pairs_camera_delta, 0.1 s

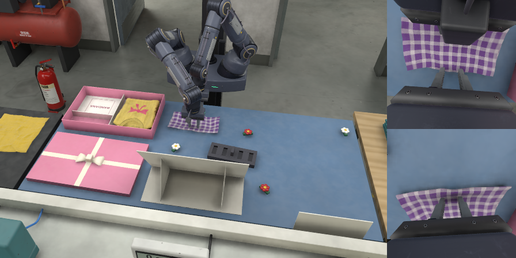R 2 -20 1759, 3 60 80, -99 -12 12, 33. L 17 -96 1810, -4 83 55, -99 -12 12, 33. Base. Camera 1213, 0 -73 -69

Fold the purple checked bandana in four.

R: position x=+0 y=+2 z=+2 | L: position x=+0 y=+0 z=+0 | base forward=+0 left=+0 turn_left=+0.0
